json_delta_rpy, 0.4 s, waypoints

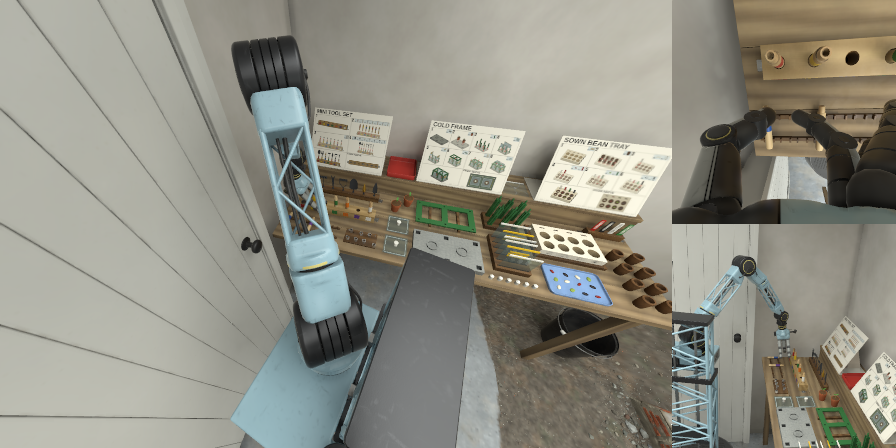R 511 -519 118, 11 -16 -98, -99 -10 -10, 20, tips 0 -23 176, 30 125 156, 0 21 178, -30 124 158. Base. Head -63 49. Camera -25 133 874, 30 -59 -75, -89 -45 0

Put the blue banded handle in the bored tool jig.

{"arm": {"position": {"x": 45.0, "y": 22.1, "z": -47.9}, "rotation": {"roll": 13.2, "pitch": 6.2, "yaw": 6.6}, "grip": 0.14, "thumb": {"thumb_x": 0.0, "thumb_y": -0.7, "thumb_z": 0.0}, "index": {"index_x": 0.0, "index_y": 0.2, "index_z": -0.3}, "middle": {"middle_x": 0.0, "middle_y": -0.1, "middle_z": 0.0}, "ring": {"ring_x": 0.0, "ring_y": 0.8, "ring_z": -0.1}}, "base": {"forward": 0.0, "left": -0.1, "turn_left": 0.0}, "head": {"pan": 0.1, "tilt": 0.0}}
